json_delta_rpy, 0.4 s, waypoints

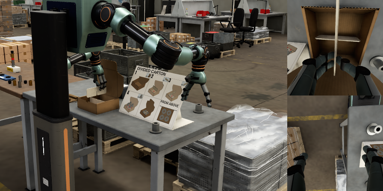R 384 -467 1028, 0 0 -100, 0 100 0, 126, tips 0 -75 146, 12 74 147, -12 74 147. L 403 266 947, 17 -8 -98, 1 100 -8, 0, tips 0 9 145, 12 -7 147, -12 -7 146. Base. Camera -1034 -1488 1548, 69 67 -28, 70 -72 1

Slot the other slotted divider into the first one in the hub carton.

{"right": {"position": {"x": 0.2, "y": 0.3, "z": 0.0}}, "left": {"position": {"x": 5.6, "y": -1.1, "z": -29.9}, "rotation": {"roll": -0.1, "pitch": 0.3, "yaw": -0.6}, "thumb": {"thumb_x": 0.0, "thumb_y": -6.5, "thumb_z": -2.9}, "index": {"index_x": 0.0, "index_y": 5.3, "index_z": -2.0}, "middle": {"middle_x": 0.0, "middle_y": 5.3, "middle_z": -2.0}}, "base": {"forward": 0.0, "left": -0.1, "turn_left": 0.0}}
